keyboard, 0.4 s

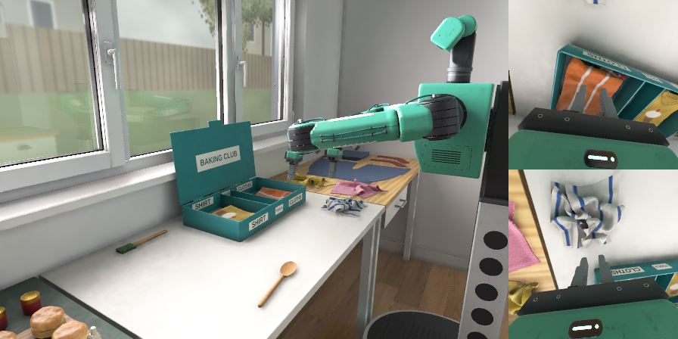R 352 401 1506, -11 99 -11, -42 -15 -89, 21. L 167 408 1507, -16 99 -1, -39 -8 -92, 26. Base. Camera 543, 0 24 97, 100 0 0

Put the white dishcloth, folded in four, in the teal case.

R> d36 f3 w13 i4 e3 l2 z4 L> d48 s40 i3 l5 z7
